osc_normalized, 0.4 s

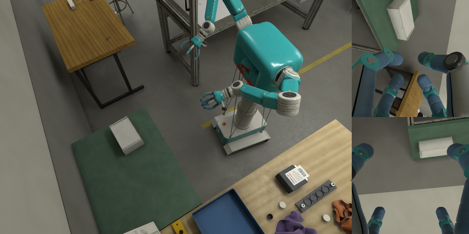R 468 -219 345, 76 14 -64, 38 70 60, 110, tips 0 -62 123, 61 0 123, 0 62 123, -61 0 123. L 525 200 332, 90 -16 -40, 41 64 65, 30, tips 0 22 123, 21 0 123, 0 -21 123, -22 0 123. Base. Camera 825 859 1396, -9 -51 -86, -94 33 -9

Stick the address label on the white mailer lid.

[0.000, -0.001, 0.002, 0.000, 0.000, 0.000, -0.75, 0.000, 0.000, 0.000, 0.000, 0.000, 0.000, 0.000, 0.000, 0.000, 0.000, 0.000, 0.000, 0.000, 0.000, 0.000, 0.000, 0.000, 0.000, 0.53, 0.000, 0.000, 0.000, 0.000, 0.000, 0.000, 0.000, 0.000, 0.000, 0.000, 0.000, 0.000, -0.308, -0.006, 0.159]
